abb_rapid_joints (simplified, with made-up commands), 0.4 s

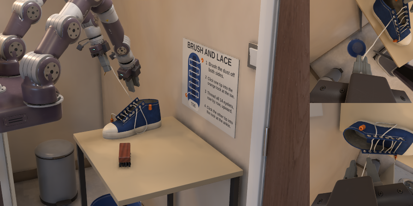R joints -21 44 -7 113 55 8 34, 518 12 197, 36 26 -90, -84 -33 -43, 26. L joints 12 35 -5 114 34 29 -94, 495 218 230, 23 -23 -95, -79 -61 -5, 2. Torso joints 790. Base. Camera -353 -1557 782, 50 80 -35, 85 -53 -1
T_ROB_R: MoveAbsJ [-20.6,44.0,-7.2,112.8,55.2,8.2,34.2], v10, fine, tool0;
T_ROB_R: g_MoveTo 26.0;
T_ROB_L: MoveAbsJ [11.7,35.1,-4.6,113.8,34.0,28.9,-93.7], v10, fine, tool0;
T_ROB_L: g_MoveTo 2.1;
Set_torso [790.0];
Set_base [0.0,0.0,0.0];

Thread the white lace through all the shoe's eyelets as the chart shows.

T_ROB_R: MoveAbsJ [-20.8,46.4,-12.5,106.8,10.5,22.9,55.1], v60, fine, tool0;
T_ROB_L: MoveAbsJ [17.2,25.2,-7.3,118.6,17.9,28.0,-66.3], v300, fine, tool0;
T_ROB_L: g_MoveTo 0.0;
Set_base [0.1,0.2,0.0];
